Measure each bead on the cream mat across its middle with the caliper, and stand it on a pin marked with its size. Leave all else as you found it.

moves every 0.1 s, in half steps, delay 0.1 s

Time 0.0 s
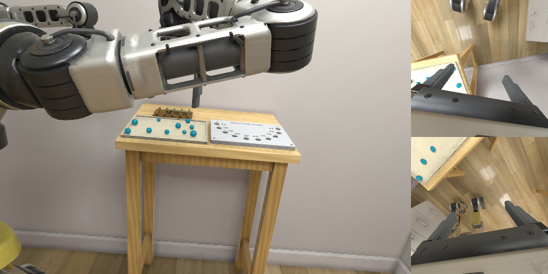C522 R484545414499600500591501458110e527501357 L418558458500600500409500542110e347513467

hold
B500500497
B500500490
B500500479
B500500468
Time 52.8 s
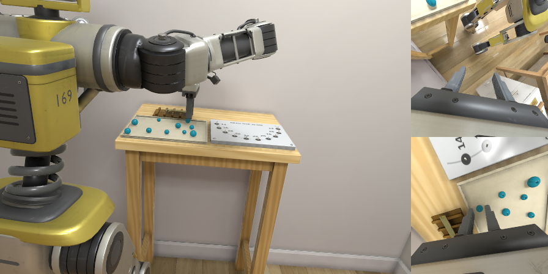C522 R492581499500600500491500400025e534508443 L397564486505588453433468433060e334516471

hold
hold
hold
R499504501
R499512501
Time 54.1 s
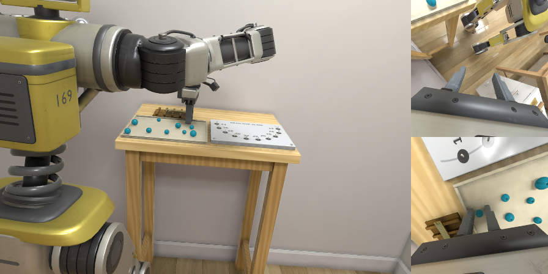C522 R491587499500600500491500400017e533511444 L397564486505588453433468433060e334516471

hold
hold
R500500500500500500497
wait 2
R500492500
R500480500
R506462497
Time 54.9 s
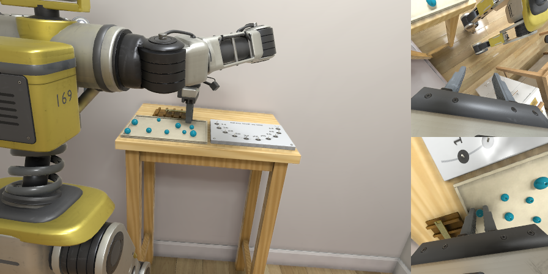C522 R491585499500600500491500400017e534510444 L397564486505588453433468433060e334516471

R514450491
R540460474
R566476456
R586492445e554500426
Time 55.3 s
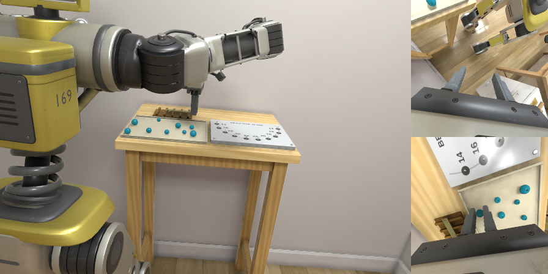C522 R500576493500600500491500400017e540507435 L396564486505588453433468433060e334516471

R590500440e554504415
R590508440
R586512445
R564514459
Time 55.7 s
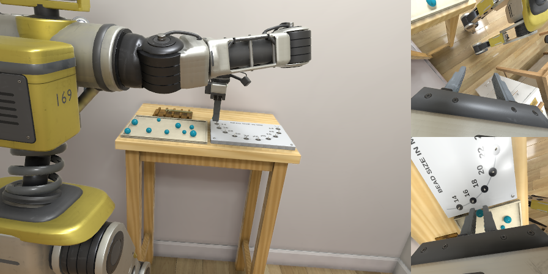C522 R519578481499600500491500400017e551510417 L397564486505588453433468433060e334516471

R537512474
R517510489
R506506497
hold
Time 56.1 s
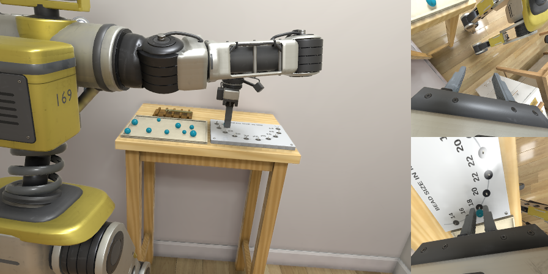C522 R524580477499600500491500400017e552512412 L397564486505588453433468433060e334516471

hold
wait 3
R500504500
R501506501
R501510501
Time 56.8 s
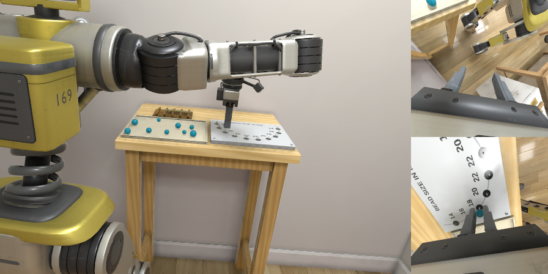C522 R524580477500600500491500400017e552512412 L397564486505588453433468433060e334516471

R499514501
R500518500
R500516500
R500512500
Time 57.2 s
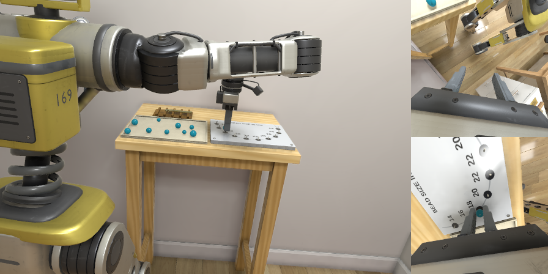C522 R524583477500600500491500400017e552513413 L397564486505588453433468433060e334516471

R500506500501500499508
R500502500
R500502500500500500500
hold
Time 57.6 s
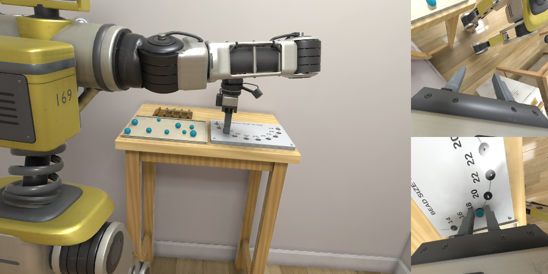C522 R524585477500600500491500400025e552513413 L397564486505588453433468433060e334516471

hold
hold
R500494500
R500486500
R499472499
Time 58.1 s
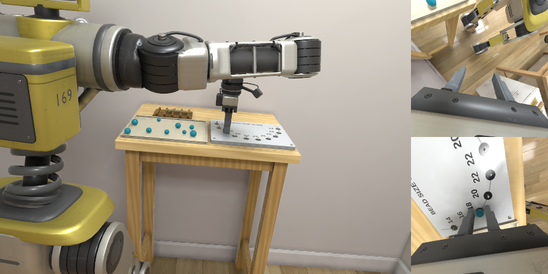C522 R524583477500600500491500400025e552513413 L397564486505588453433468433060e334516471

R492462497
R469464489
R445474479500500500505
R424490472e493484516
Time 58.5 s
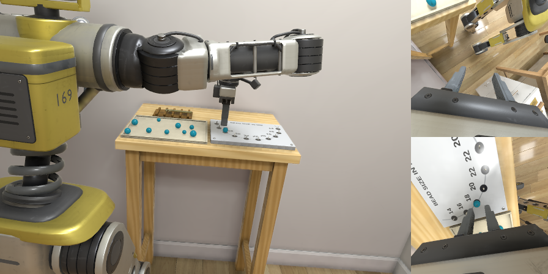C522 R518576475500600500491500400030e552512412 L397564486505588453433468433060e334516471

R411502468
R412514469
R426524472
R453524482
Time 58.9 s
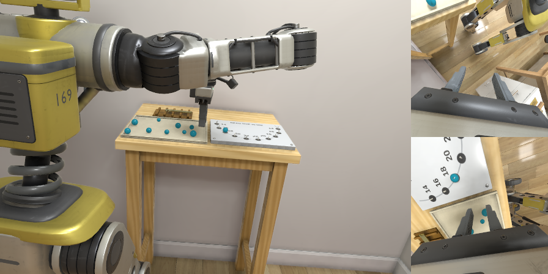C522 R500579468500600500491500400030e550509419 L397564486505588453433468433060e334516471

R477518492
R492510497
R499504501
R501502501
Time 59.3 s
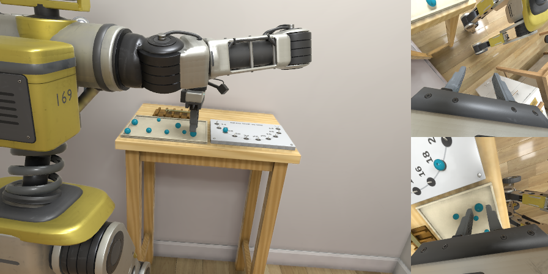C522 R496581467500600500491500400030e549510421 L397564486505588453433468433060e334516471

hold
hold
R500504500
R500510500
R500518500
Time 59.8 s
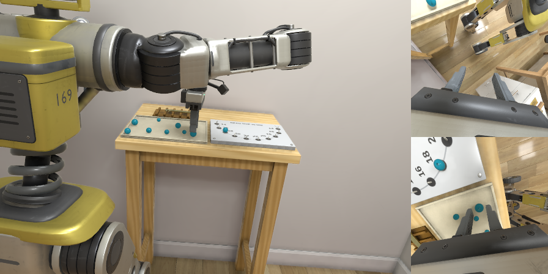C522 R497582468500600500491500400030e549510421 L397564486505588453433468433060e334516471

R500524500
R500518500
R500508500
R500502500
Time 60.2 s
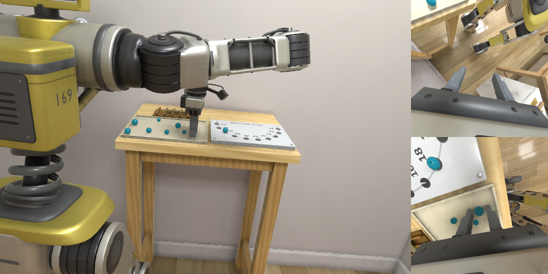C522 R497586467500600500491500400030e549512422 L397564486505588453433468433060e334516471

hold
R500500500500500500489
hold
R500500500500500500497
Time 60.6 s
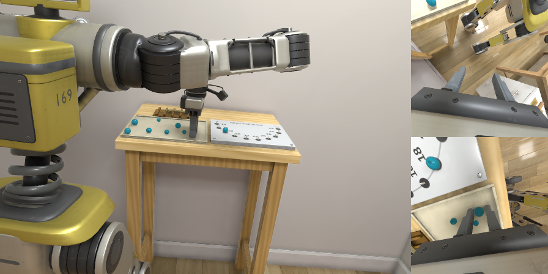C522 R497586467500600500491500400021e549512422 L397564486505588453433468433060e334516471

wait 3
R500494500
R500484500
R503466500
R511454500
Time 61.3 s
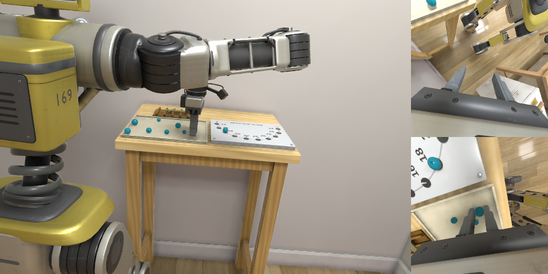C522 R497584467500600500491500400021e549511421 L397564486505588453433468433060e334516471

R535458499e511488466
R562472500
R586486498
R600496498
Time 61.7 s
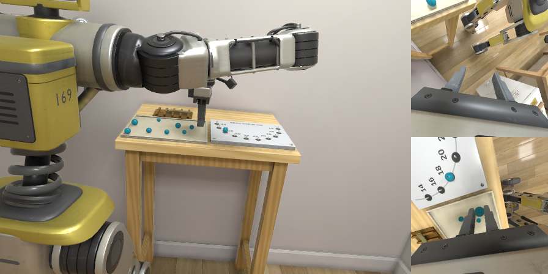C522 R506576467500600500491500400021e553511410 L397564486505588453433468433060e334516471

R605502500
R603506498
R598510498
R583514498
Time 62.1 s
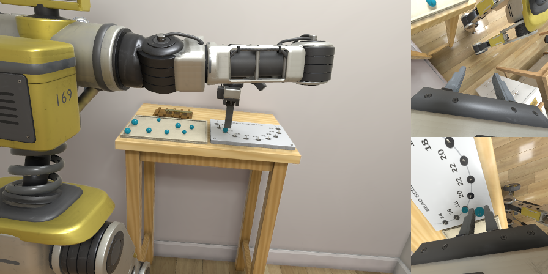C522 R529576467499600500491500400021e555516399 L397564486505588453433468433060e334516471

R555512498
R528510500
R510506501
R503504500
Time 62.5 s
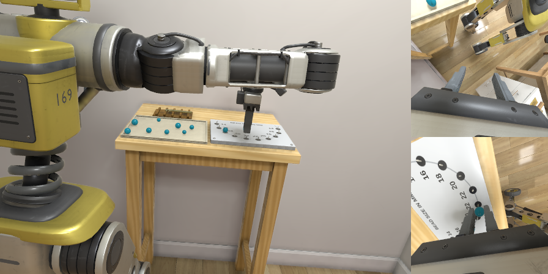C522 R540579467500600500491500400021e555517396 L397564486505588453433468433060e334516471

R500502500
hold
hold
R500502503
R500506503
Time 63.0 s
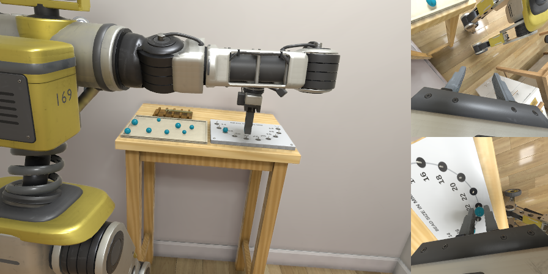C522 R540579467500600500491500400021e555517397 L397564486505588453433468433060e334516471

R501510501
R500514500
R500518500
R500516500
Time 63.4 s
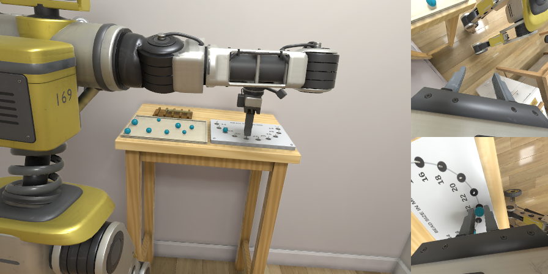C522 R540582467500600500491500400021e555517397 L397564486505588453433468433060e334516471

R500512500
R500508500500500500508
hold
hold
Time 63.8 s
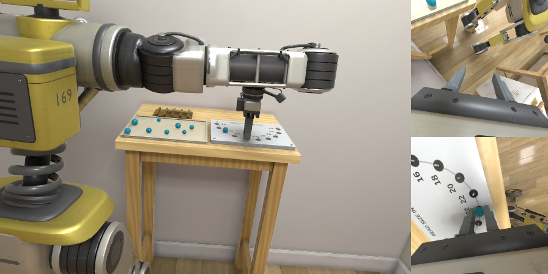C522 R540584467500600500491500400029e555518397 L397564486505588453433468433060e334516471

hold
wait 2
R500492500
R499484501
R494470503
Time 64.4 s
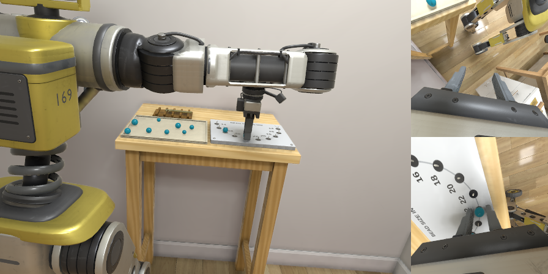C522 R540583467500600500491500400029e555517397 L397564486505588453433468433060e334516471

R484462504
R459468516e496482524
R431480527500500500496e492470548
R410490534e487472564
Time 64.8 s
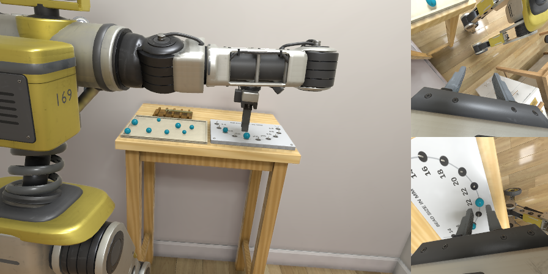C522 R533576470500600500491500400027e555514403 L397564486505588453433468433060e334516471

R400498536e480476576
R394502538e473474583
R395504540
R401512537
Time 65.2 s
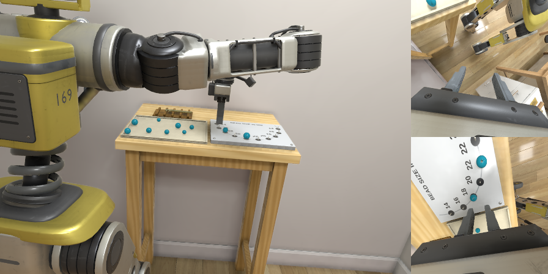C522 R511576478500600500491500400025e549508421 L397564486505588453433468433060e334516471

R412522531
R441524520
R469520511
R489512506
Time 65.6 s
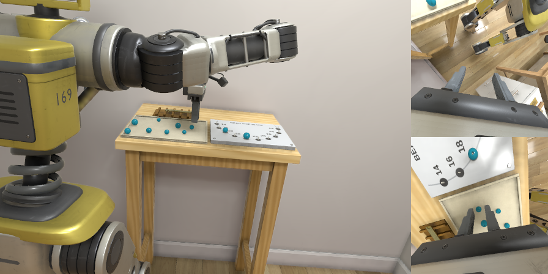C522 R495580484500600500491500400025e542508433 L396564486505588453433468433060e334516471

hold
hold
hold
hold
R500506500
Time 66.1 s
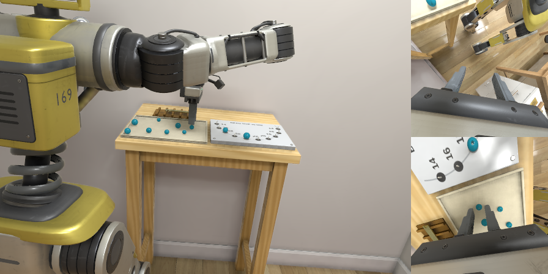C522 R495581484500600500491500400025e542508433 L397564486505588453433468433060e334516471

R500512500
R501522501
R501526501
R500522500
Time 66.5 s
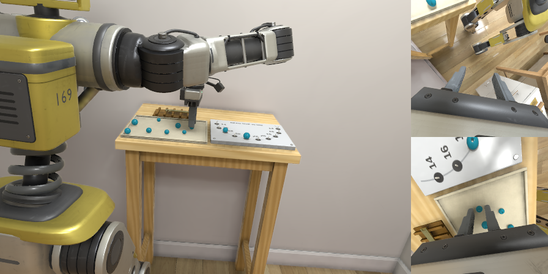C522 R495585484500600500491500400025e542510434 L397564486505588453433468433060e334516471

Re497496503
R501504499
R500500500
hold
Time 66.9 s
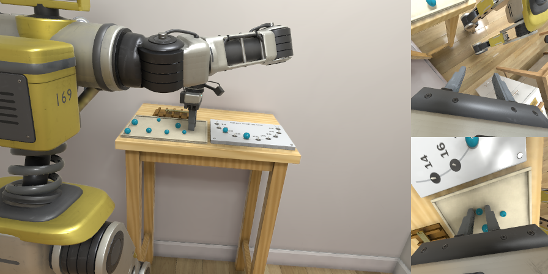C522 R495587484500600500491500400025e542510434 L397564486505588453433468433060e334516471

R500500500500500500488
hold
R500500500500500500497
hold
R500500500500500500497
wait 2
R500492500
R500482500
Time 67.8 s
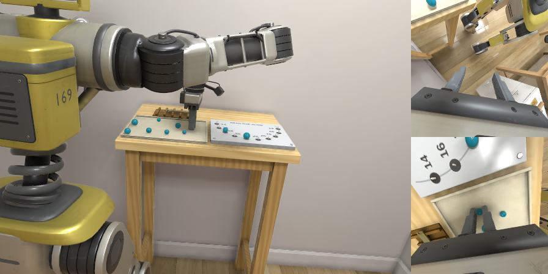C522 R495587484500600500491500400015e542509434 L397564486505588453433468433060e334516471

R503464500
R514452500
R542460506
R571478508
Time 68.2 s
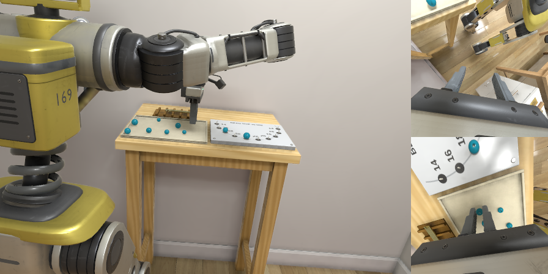C522 R497579484500600500491500400015e544507430 L396564486505588453433468433060e334516471

R589496510
R591510508
R565514506
R537512503
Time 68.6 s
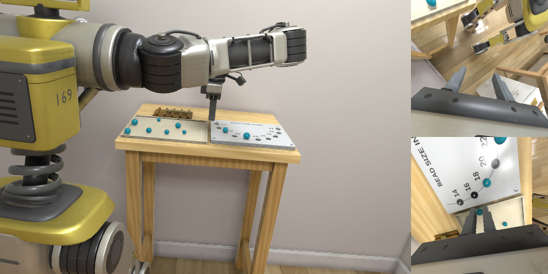C522 R515578486500600500491500400015e548510423 L397564486505588453433468433060e334516471

R514508503
hold
R500502500
R500502500
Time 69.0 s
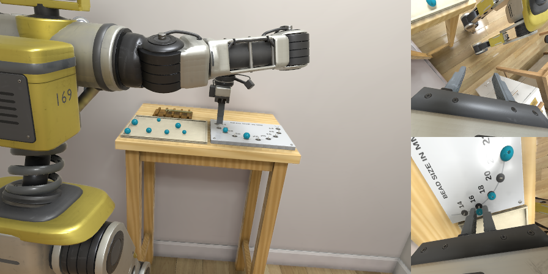C522 R518580486500600500491500400015e549511422 L397564486505588453433468433060e334516471

hold
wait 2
R499502501
R500506503
R501510501
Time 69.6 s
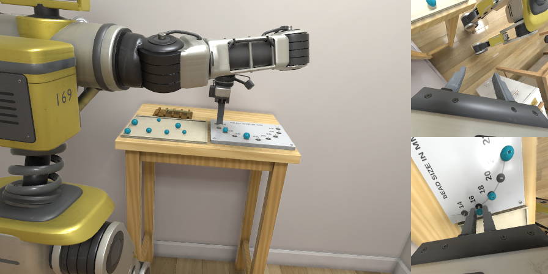C522 R518580487500600500491500400015e548511423 L397564486505588453433468433060e334516471

R501514501e499496501
R500516500
R499516501
R500512500
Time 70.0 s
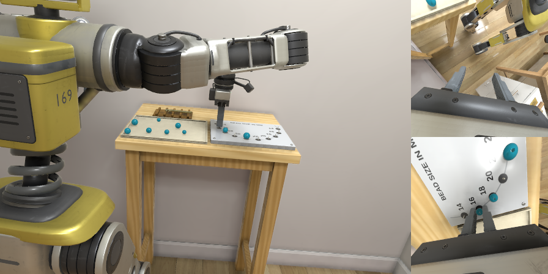C522 R518583487500600500491500400015e548511423 L397564486505588453433468433060e334516471

R500506500500500500508
R500502500
R500502500
hold
